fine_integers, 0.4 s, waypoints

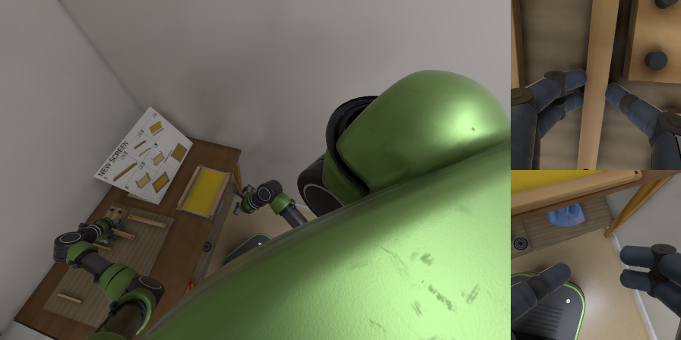R 334 -140 911, 58 3 -82, 33 -92 20, 40, tips 0 -29 130, 12 28 130, -12 28 131. L 581 423 829, 17 14 -98, 62 -79 -1, 16, tips 0 16 145, 12 -16 146, -12 -17 146. Base. Head -37 62. Camera 84 -38 1688, 37 -28 -88, -60 -80 0
33380,-14041,91092,28520,5886,9136,3984,0,-2938,12965,1152,2758,13027,-1152,2753,13069,58097,42282,82861,-28784,-9942,-3175,1571,0,1632,14500,1151,-1625,14648,-1151,-1674,14642,0,0,0,-6442,10815

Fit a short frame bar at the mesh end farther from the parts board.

33363,-14040,91099,28519,5884,9149,3996,0,-2932,12971,1151,2716,12996,-1152,2779,13079,57730,40994,85756,-28984,-9917,-3669,51,0,857,14216,1152,-825,14447,-1152,-1024,14442,1,-2,1,-6437,10814
